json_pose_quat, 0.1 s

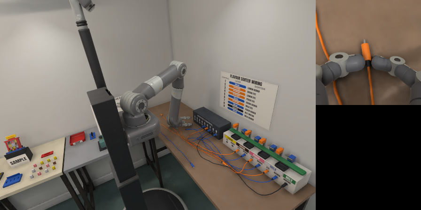R 504 319 11, 47 57 -67, 84 -51 16, 9, tips 0 -17 158, 30 125 157, 0 15 160, -30 123 159. Base. Camera -148 -779 882, 36 82 -45, 88 -46 -14
{"arm": {"position": [0.504, 0.319, 0.011], "rotation": [0.132, -0.779, -0.477, -0.385], "gripper": 0.009, "thumb": [0.000, -0.017, 0.158], "index": [0.030, 0.125, 0.157], "middle": [0.000, 0.015, 0.160], "ring": [-0.030, 0.123, 0.159]}, "base": [0.000, 0.000, 0.000]}

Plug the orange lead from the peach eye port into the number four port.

{"arm": {"position": [0.504, 0.319, 0.010], "gripper": 0.000, "thumb": [0.000, -0.012, 0.158], "middle": [0.000, 0.010, 0.160], "ring": [-0.030, 0.125, 0.157]}, "base": [0.000, 0.000, -0.001]}
